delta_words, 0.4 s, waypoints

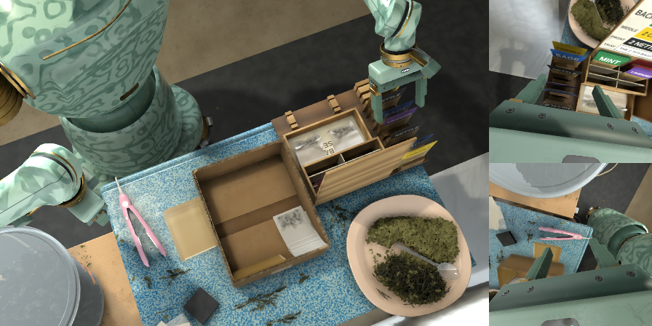R -311 934 255, -4 100 4, -77 -6 64, 72. L 313 1002 486, 19 86 -48, -93 0 -37, 89. Base. Camera 1147, -2 94 34, 100 2 0

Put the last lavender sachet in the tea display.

R right 0 tipaway 0 L right 11 away 9 tipaway 0 B500500500
